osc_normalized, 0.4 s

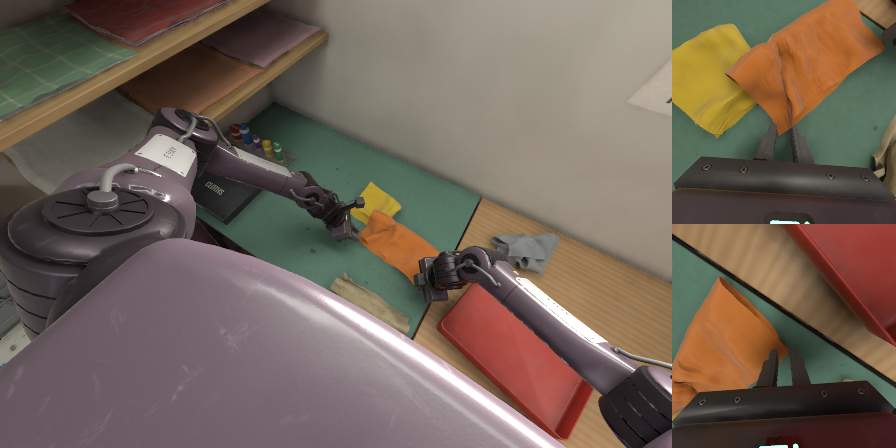R 459 -24 31, 14 11 -98, -78 -61 -18, 16. L 490 227 30, 30 -39 -87, -79 -61 0, 20. Base. Head 35 59. Camera 113 40 806, 41 29 -86, 57 -82 0

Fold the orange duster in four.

[0.035, -0.114, 0.267, 0.002, -0.084, 0.343, 0.71, -0.074, -0.002, 0.255, 0.049, 0.043, 0.149, 0.64, 0.000, 0.000, 0.000, 0.000, 0.000]
